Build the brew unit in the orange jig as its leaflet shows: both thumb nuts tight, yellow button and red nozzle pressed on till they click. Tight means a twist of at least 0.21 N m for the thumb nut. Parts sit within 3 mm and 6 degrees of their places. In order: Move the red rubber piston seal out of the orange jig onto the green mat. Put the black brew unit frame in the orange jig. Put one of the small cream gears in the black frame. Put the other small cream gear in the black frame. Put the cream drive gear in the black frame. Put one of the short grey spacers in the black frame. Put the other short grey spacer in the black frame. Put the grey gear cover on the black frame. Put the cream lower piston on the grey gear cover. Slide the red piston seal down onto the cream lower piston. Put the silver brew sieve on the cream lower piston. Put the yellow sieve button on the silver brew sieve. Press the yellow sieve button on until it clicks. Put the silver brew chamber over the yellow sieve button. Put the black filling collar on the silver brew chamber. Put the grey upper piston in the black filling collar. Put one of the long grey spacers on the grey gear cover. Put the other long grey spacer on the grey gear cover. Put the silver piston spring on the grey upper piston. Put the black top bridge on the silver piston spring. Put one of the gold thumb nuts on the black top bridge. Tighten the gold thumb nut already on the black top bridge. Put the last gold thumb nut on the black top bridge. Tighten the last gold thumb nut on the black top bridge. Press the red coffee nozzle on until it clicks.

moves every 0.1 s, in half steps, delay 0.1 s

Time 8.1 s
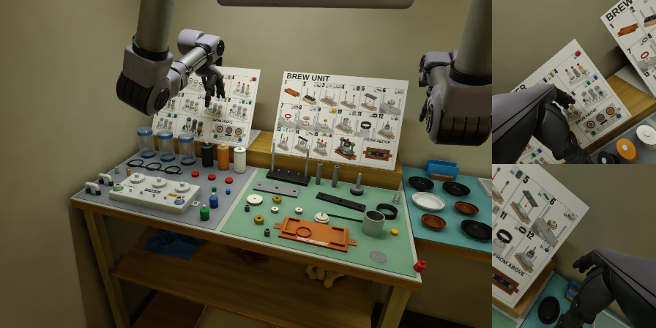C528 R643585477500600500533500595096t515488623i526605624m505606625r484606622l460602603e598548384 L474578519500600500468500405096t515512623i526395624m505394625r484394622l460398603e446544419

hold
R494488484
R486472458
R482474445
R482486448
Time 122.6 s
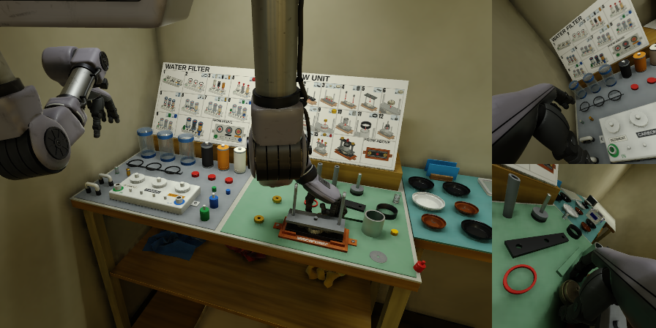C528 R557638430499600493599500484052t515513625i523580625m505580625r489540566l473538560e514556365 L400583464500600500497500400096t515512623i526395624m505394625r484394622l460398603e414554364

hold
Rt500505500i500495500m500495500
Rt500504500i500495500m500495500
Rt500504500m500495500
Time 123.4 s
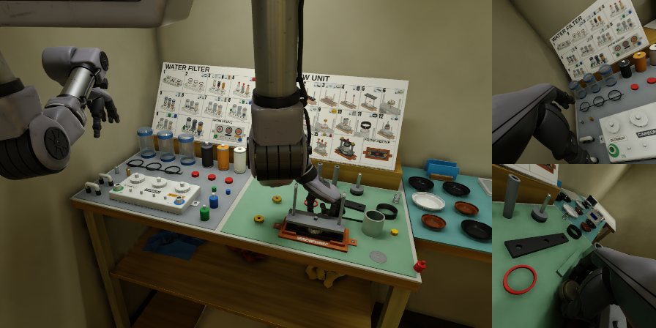C528 R558638430499600493599500485039t515518624i523572626m505573626r489540566l473538560e514556365 L400583464500600500497500400096t515512623i526395624m505394625r484394622l460398603e414554364

Rt502519497i500494499m500491498r500500497l500500497
Ri499493499
Rt501515497i499492498r500500497l500500497
Rt501517497i499491498m500490497r500500497
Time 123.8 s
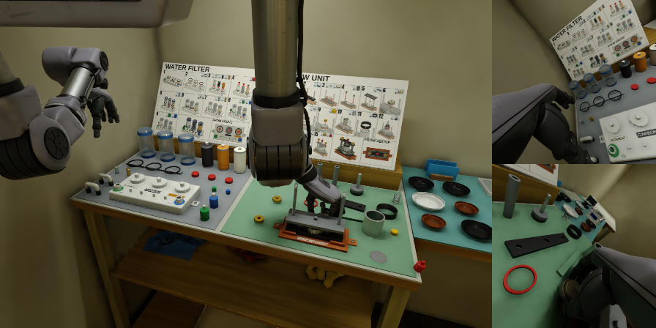C528 R557638430499600493599500485035t515522624i523572625m505572626r489540563l473538557e514556365 L400583464500600500497500400096t515512623i526395624m505394625r484394622l460398603e414554364

Rt501518496i499490498r500500497l500500498
Rr500500497l500500498
Rr500501497l500500498
R500496500r500501497l500501498
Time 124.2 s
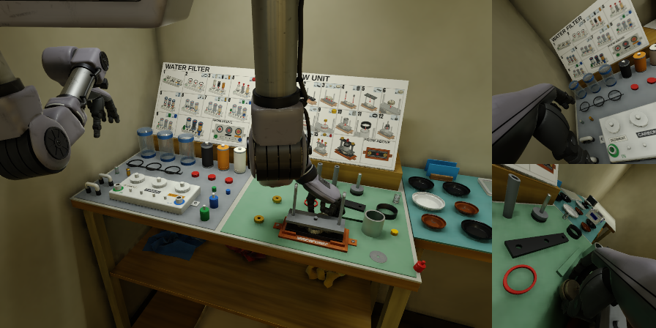C528 R558638430499600493599500485035t515522624i523572625m505572626r489540559l473538554e514556365 L400583464500600500497500400096t515512623i526395624m505394625r484394622l460398603e414554364

R500476500
R499450499500498500500r500501498l500501498
R495424491500494500500
R489406483500488500500t501520495i499490498m500489496r500501499l500501498
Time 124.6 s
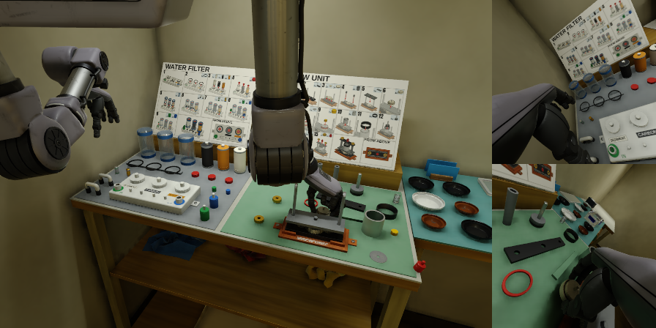C528 R557628429499600493599500487035t515522624i523572625m505572626r488542556l473539552e514556360 L400583464500600500497500400096t515512623i526395624m505394625r484394622l460398603e414554364

R486398473500482500500t501521495m500488496r500501499
R481402468500478500500l500501499
R475428461500472500500
R472462455499468499500
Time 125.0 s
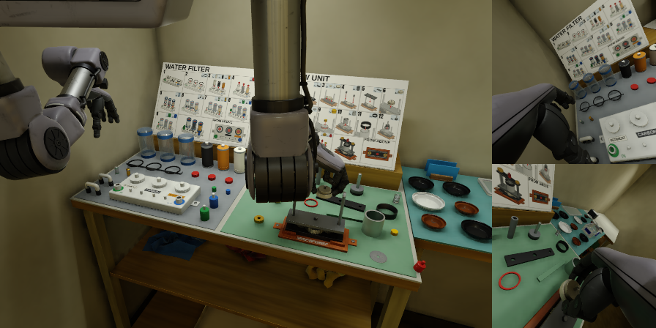C528 R553608423501600494600500503035t514522624i523571625m505571625r488543556l472540551e512554344 L400583464500600500497500400096t515512623i526395624m505394625r484394622l460398603e414554364

R475516458497472500500
R481560471499478501500
R489572485
R496564493
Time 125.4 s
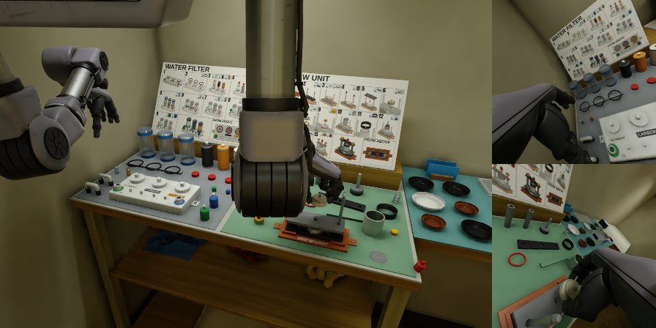C528 R549617416502600492598500519035t514522624i523571625m505571625r488543556l472540550e509552336 L399583464500600500497500400096t515512623i526395624m505394625r484394622l460398603e414554364

R500536500
hold
hold
hold
R499506499501498501500
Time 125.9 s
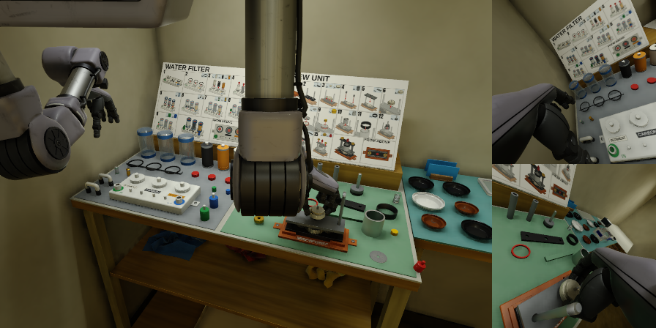C528 R549622416501600493598500519035t514522624i523571625m505571625r488543556l472540550e509552337 L400583464500600500497500400096t515512623i526395624m505394625r484394622l460398603e414554364

R499512499
R499514499501500501500
R500512500
hold
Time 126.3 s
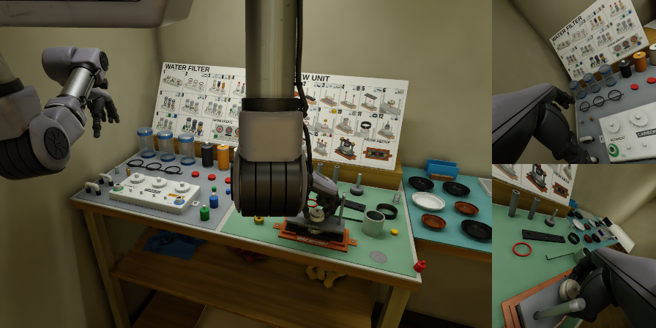C528 R548624416500600494598501520035t514522624i523571625m505571625r488543556l472540550e509552337 L399583464500600500497500400096t515512623i526395624m505394625r484394622l460398603e414554364

R500502500
hold
hold
R500502500
R500504500
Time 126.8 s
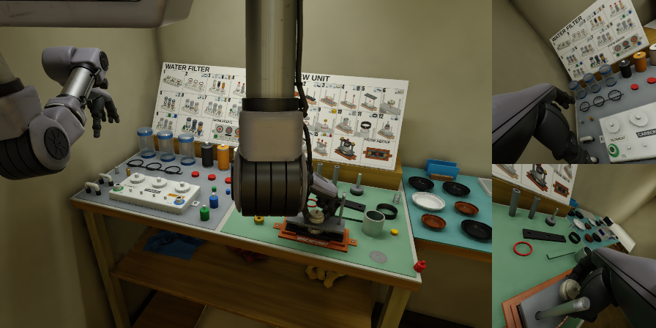C528 R548625416500600494598501519035t514522624i523571625m505571625r488543556l472540550e509552337 L399583464500600500497500400096t515512623i526395624m505394625r484394622l460398603e414554364

R500504500
R500504500t502516496i499492498m500491497
Rt501505499i500497499m500497499
Rt500499500i500501500m500501500
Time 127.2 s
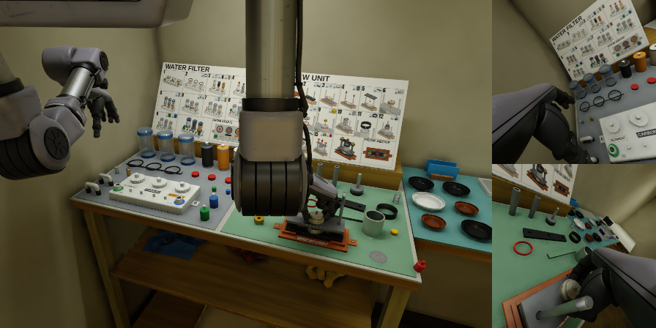C528 R548626416500600494598501519035t515521624i523571625m505571625r488543556l472540550e509552337 L400583464500600500497500400096t515512623i526395624m505394625r484394622l460398603e414554364

hold
Ri500501500m500501500
Rt499500500i500501500m500501500
Rt500498500i500504500m500503500
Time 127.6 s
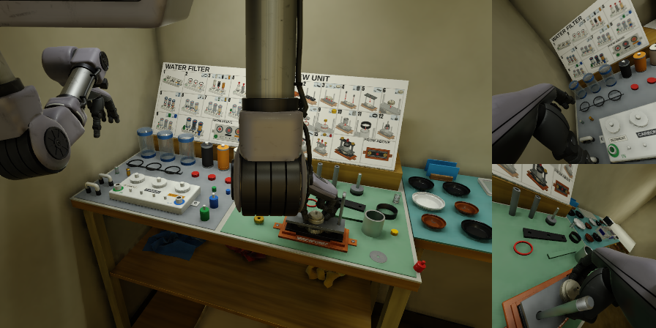C528 R548626416500600494598501519039t514519625i523573625m505573625r488543556l472540550e509552337 L399583464500600500497500400096t515512623i526395624m505394625r484394622l460398603e414554364

Rt500494500i501508500m500507500r500499503l500499502
Rt501490500i501512500m500509500r500499505l500499504
Rt501488500i501513500m500507500r500499505l500499505
Rt501493500i501509500m500504500r500499506l500499505
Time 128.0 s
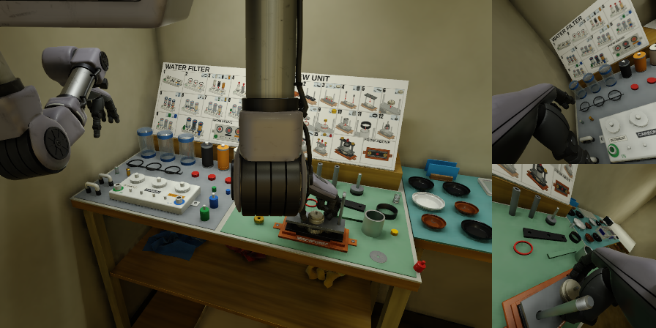C528 R548626416500600494598501519059t515510625i524585625m505582625r488542560l473539554e509552337 L399583464500600500497500400096t515512623i526395624m505394625r484394622l460398603e414554364

Rt500499500i500504500r500499505l500499504
Rt500502500i500497500r500499504l500499503
Rt500503500i500495500m500501500l500499502
hold
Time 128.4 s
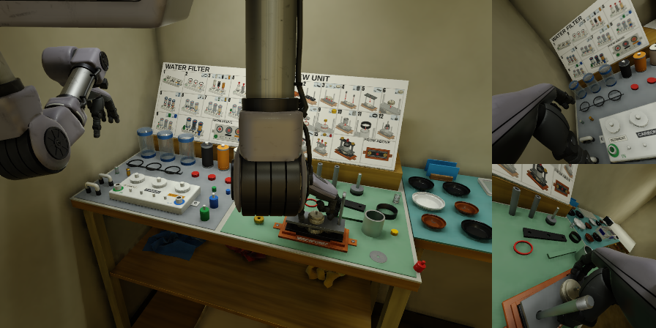C528 R548626416500600494598501519061t515509625i524586625m505583625r489540566l473538559e509552337 L399583464500600500497500400096t515512623i526395624m505394625r484394622l460398603e414554364

Rm500501500
hold
R500498500i500499500
R500484500
R500464500
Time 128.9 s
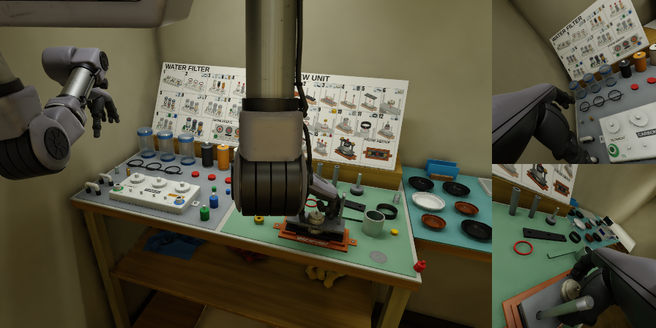C528 R548625416500600494598501520059t515510625i524584625m505584625r489540566l473537559e509552336 L399583464500600500497500400096t515512623i526395624m505394625r484394622l460398603e414554364

R500440500
R500422500
R500410500
R500410500
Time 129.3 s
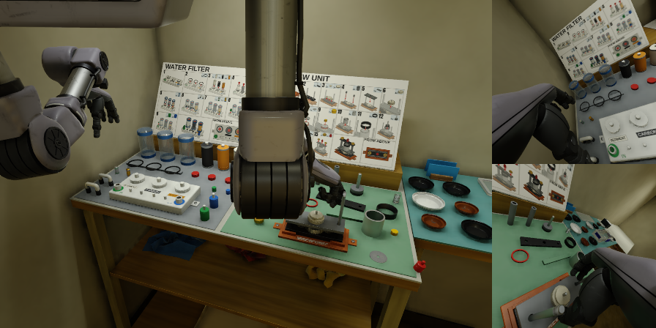C528 R548608416500600494598501520059t515510625i524584625m505584625r489540566l473537559e509551333 L399583464500600500497500400096t515512623i526395624m505394625r484394622l460398603e414554364

R500424500
R500444500
R500468500
hold
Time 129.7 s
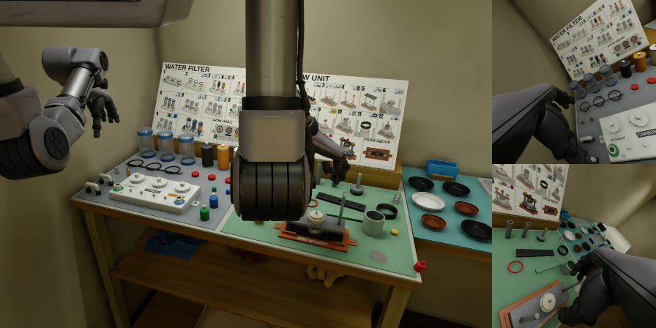C528 R548596416500600494598501520059t515510625i524584625m505584625r489540566l473537559e509551333 L399583464500600500497500400096t515512623i526395624m505394625r484394622l460398603e414554364

hold
hold
Rt499499500i500501501m500499500
Rt500495500i501506501m500488496
Rt499487501i501514501m500468479
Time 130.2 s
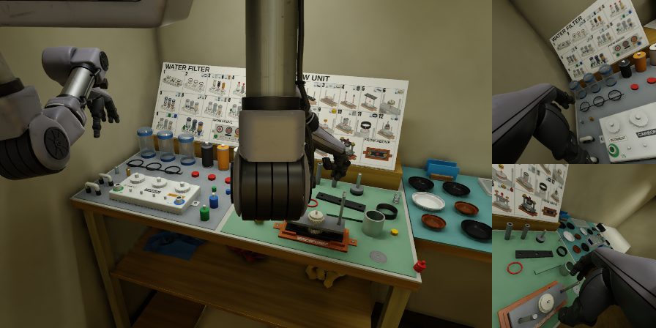C528 R548596416500600494598501519060t515509625i524586626m505580624r489540566l473537559e509551333 L399583464500600500497500400096t515512623i526395624m505394625r484394622l460398603e414554364

Rt500482499i502517499m500464461
Rt500484498i501513498m500476458
Rm500491476
Rm500497491
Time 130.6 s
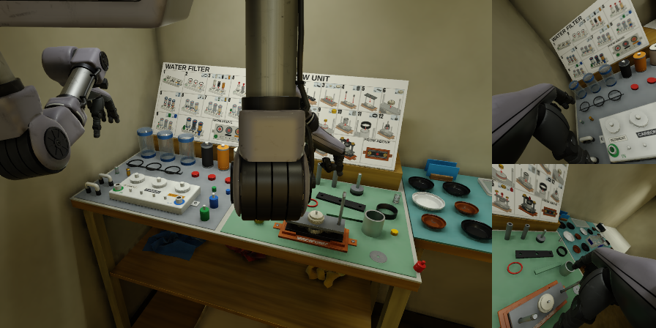C528 R548596416500600494598501519070t515489623i526604625m505543579r489540566l473537559e509551333 L400583464500600500497500400096t515512623i526395624m505394625r484394622l460398603e414554364

Rm500500495
hold
Rm500501498
hold
R503498506500494500500t500508501i499494501
